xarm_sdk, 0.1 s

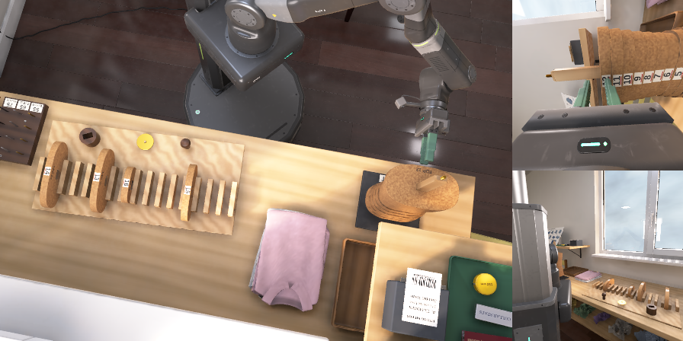R 680 97 307, 65 -76 0, -1 0 -100, 26. Base. Camera 623 -439 1478, -16 14 -98, 62 78 1
arm.set_servo_cartesian([679.8, 97.4, 307.0, -90.2, -0.2, -139.8])
arm.set_gripper_position(202)
base.move(0.0, 0.0, 0.0)

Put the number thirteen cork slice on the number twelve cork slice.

arm.set_servo_cartesian([650.3, 95.7, 307.4, -91.0, -4.0, -138.2])
base.move(-0.1, -0.1, 0.0)
